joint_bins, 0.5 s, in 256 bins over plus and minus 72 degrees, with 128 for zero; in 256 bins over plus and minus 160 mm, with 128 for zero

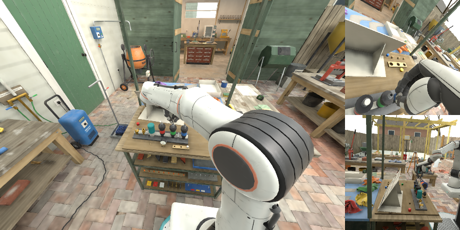R joints -38 9 99 -65 82 71, 573 225 216, 3 -3 -100, 74 -67 4, 3, tips 21 53 176, 34 78 178, 9 77 178, -15 60 80, -31 60 72. Torso joints 455. Base. Head 6 40. Camera 26 167 711, 76 9 -64, 11 -99 0

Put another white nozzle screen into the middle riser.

129 131 126 129 124 128 0 128 128 128 128 128 128 128 128 128 128 128 128 128 128 128 128 128 128 128 128 128
